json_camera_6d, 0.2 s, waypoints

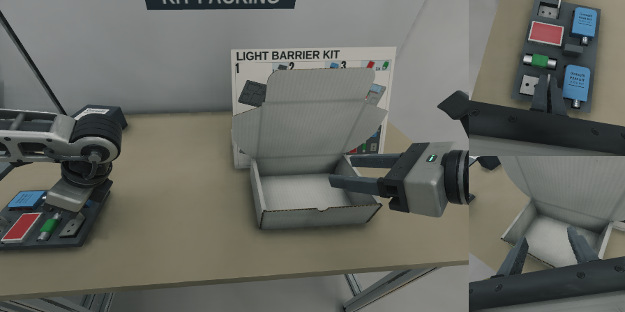R 196 25 341, -53 1 85, 76 -43 48, 63. L -332 112 402, -59 66 46, -4 -60 80, 3. Base. Head 10 42. Camera 395, 0 -74 -67
{"right": {"position": [0.196, 0.025, 0.341], "rotation": [-0.372, -0.900, -0.225, 0.763, -0.435, 0.478], "gripper": 0.063}, "left": {"position": [-0.332, 0.112, 0.402], "rotation": [-0.807, -0.453, -0.380, -0.044, -0.595, 0.802], "gripper": 0.003}, "base": [0.000, 0.000, 0.000], "head": [0.174, 0.733]}

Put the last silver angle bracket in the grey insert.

{"right": {"position": [0.196, 0.026, 0.341], "rotation": [-0.372, -0.901, -0.225, 0.763, -0.435, 0.478], "gripper": 0.063}, "left": {"position": [-0.329, 0.114, 0.402], "rotation": [-0.752, -0.478, -0.454, -0.049, -0.646, 0.762], "gripper": 0.000}, "base": [0.000, 0.000, 0.000], "head": [0.174, 0.733]}
